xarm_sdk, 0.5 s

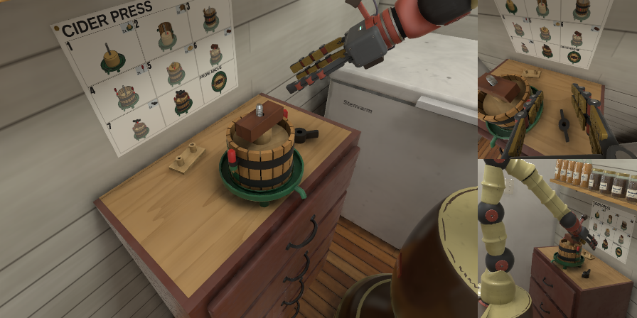R 521 -136 193, 80 2 -60, 5 -100 3, 60. Camera 405 435 493, 33 -65 -69, -92 -39 -7
arm.set_servo_cartesian([521.2, -135.7, 193.4, 177.5, -53.4, 4.6])
arm.set_gripper_position(386)

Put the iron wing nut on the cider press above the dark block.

arm.set_servo_cartesian([483.0, -173.8, 103.4, 179.5, -51.8, 23.4])
